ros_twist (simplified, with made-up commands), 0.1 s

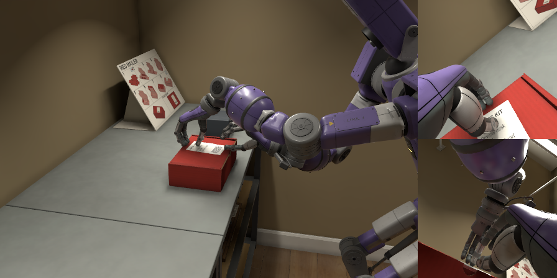R 587 -24 906, 94 -6 -34, 33 -11 94, 20, tips 15 28 125, 21 63 126, 4 64 126, -13 64 122. L 699 -52 890, 5 -2 -100, -96 26 -5, 23, tips 15 -28 124, 21 -66 125, 4 -66 125, -12 -67 122. Base. Camera 543 1144 1385, 8 -92 -37, -100 -8 0

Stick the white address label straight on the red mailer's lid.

right_twist: {linear: {x: 0.000, y: 0.000, z: 0.000}, angular: {x: 0.00, y: 0.00, z: 0.00}}
right_gripper: {position: 0.018}
right_thumb: {thumb_x: 0.005, thumb_y: 0.009, thumb_z: 0.002}
right_index: {index_x: 0.000, index_y: 0.000, index_z: 0.000}
right_middle: {middle_x: 0.000, middle_y: 0.000, middle_z: 0.000}
right_ring: {ring_x: 0.000, ring_y: 0.000, ring_z: 0.000}
left_twist: {linear: {x: 0.000, y: 0.000, z: 0.000}, angular: {x: 0.00, y: 0.00, z: 0.00}}
left_gripper: {position: 0.023}
left_thumb: {thumb_x: 0.000, thumb_y: 0.000, thumb_z: 0.000}
left_index: {index_x: 0.000, index_y: 0.000, index_z: 0.000}
left_middle: {middle_x: 0.000, middle_y: 0.000, middle_z: 0.000}
left_ring: {ring_x: 0.000, ring_y: 0.000, ring_z: 0.000}
cmd_vel: {linear: {x: 0.000, y: 0.000}, angular: {z: 0.00}}
